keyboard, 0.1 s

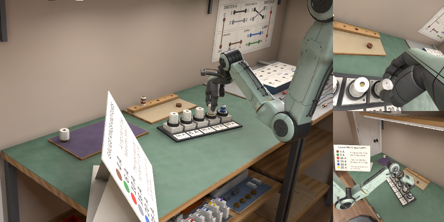R 241 637 1640, 0 100 0, -8 0 100, 25, tips 20 34 149, 31 78 150, 8 78 149, -13 51 68. Base. Camera 723, 3 38 92, 100 -8 0

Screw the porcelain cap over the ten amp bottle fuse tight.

> e8 x15
